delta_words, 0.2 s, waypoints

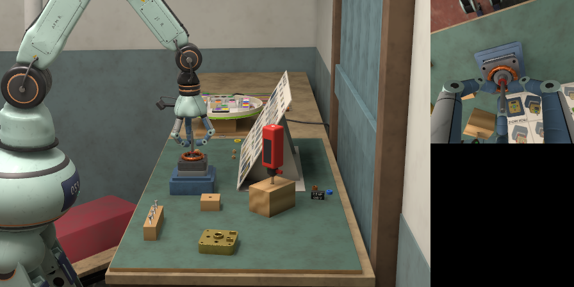R -79 554 1786, 1 100 0, 74 0 67, 22, tips 0 -19 132, 16 9 132, -16 10 132. Base. Camera 693, -1 29 96, 100 2 0

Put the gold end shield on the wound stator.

R left 1 up 30 open 1t500500501i501500501m500501501 B500500500
